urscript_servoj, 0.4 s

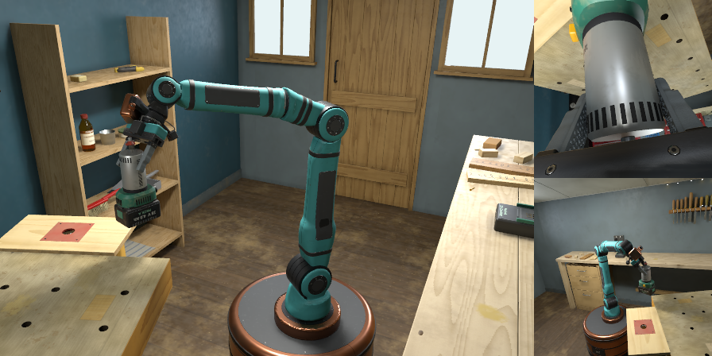R joints 85 -9 89 25 66 -39, 198 -600 1199, 42 -50 -76, 76 65 0, 65. Camera 1428 -619 1630, -88 29 -37, 31 95 0
servoj([1.4854, -0.1520, 1.5564, 0.4279, 1.1587, -0.6824])
rq_move(105)

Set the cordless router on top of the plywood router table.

servoj([1.5866, -0.0177, 1.4267, 0.3462, 1.0973, -0.5309])
rq_move(128)
